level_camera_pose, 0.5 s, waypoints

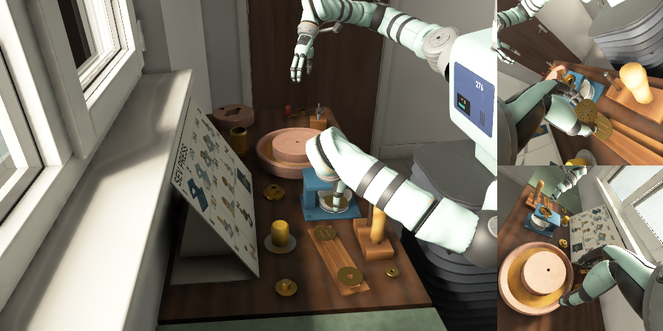R 145 408 1198, 0 100 0, -54 0 -84, 66, tips 13 0 105, 18 79 106, 4 78 106. L 169 542 732, 1 100 0, -28 0 -96, 46, tips 13 -10 105, 17 -69 106, 4 -70 105. Base. Camera 661, -3 52 86, 100 5 0
R536602549500600500446500416066t500500500i500500500m500500500 L542636433501600500472500404046t500500500i500500500m500500500 B500500500

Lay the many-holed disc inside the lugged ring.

R536602550500600500446500416067t500499500 L544632443501600500502500400031t500489499i500508499m500504499
